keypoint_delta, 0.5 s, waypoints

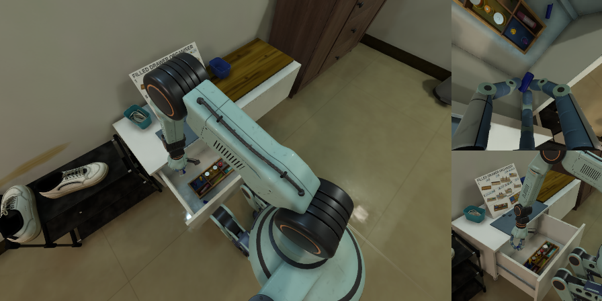R -228 827 323, -11 99 -9, -63 -14 -76, 14, tips 0 -18 146, 11 7 145, -11 8 146. Base. Camera 1048, 0 89 47, 100 0 0

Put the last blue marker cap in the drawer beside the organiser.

R503622479491492543497500581t500510496i498493497m506489494 B500500500
